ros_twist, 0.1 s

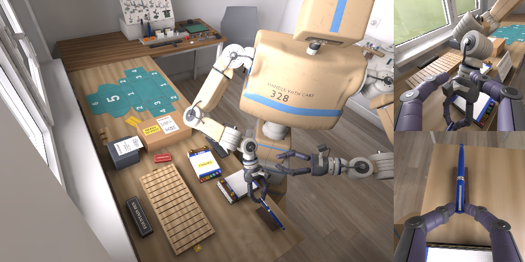R 414 -43 64, 44 47 -77, 73 -68 0, 6, tips 0 -11 145, 0 12 146. L 366 -28 263, -4 -96 -28, -99 7 -10, 30, tips 0 24 146, 0 -23 147. Base. Camera 926 -235 914, -68 -13 -72, -25 96 7

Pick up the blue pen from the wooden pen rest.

right_twist: {linear: {x: -0.030, y: -0.114, z: 0.076}, angular: {x: 0.25, y: -0.17, z: 0.91}}
right_gripper: {position: 0.000}
right_thumb: {thumb_x: 0.000, thumb_y: 0.000, thumb_z: 0.000}
right_index: {index_x: 0.000, index_y: 0.000, index_z: 0.000}
left_twist: {linear: {x: 0.000, y: 0.000, z: 0.000}, angular: {x: 0.00, y: 0.00, z: 0.00}}
left_gripper: {position: 0.030}
left_thumb: {thumb_x: 0.000, thumb_y: 0.000, thumb_z: 0.000}
left_index: {index_x: 0.000, index_y: 0.000, index_z: 0.000}
cmd_vel: {linear: {x: 0.000, y: 0.000}, angular: {z: 0.00}}
